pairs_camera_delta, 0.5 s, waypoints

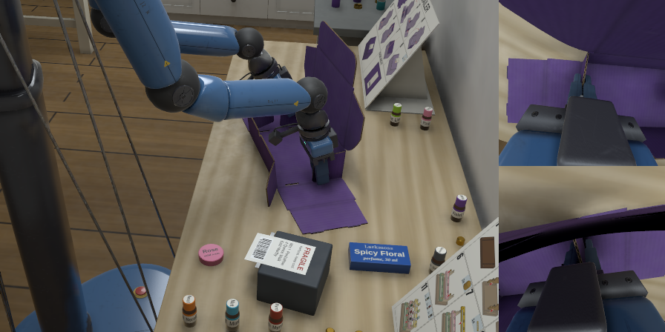R 165 22 1404, 18 77 62, 25 57 -78, 16. L 107 -146 1575, 49 65 58, 17 58 -80, 6. Base. Camera 851, 2 -81 -58

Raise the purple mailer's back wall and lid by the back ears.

R: position x=+2 y=+4 z=+2 rotation rx=-0.1 ry=+0.1 rz=-0.2 grip=-16 | L: position x=-1 y=+5 z=+3 rotation rx=-0.1 ry=-0.7 rz=+0.9 grip=-6 | base forward=+0 left=+0 turn_left=+0.0
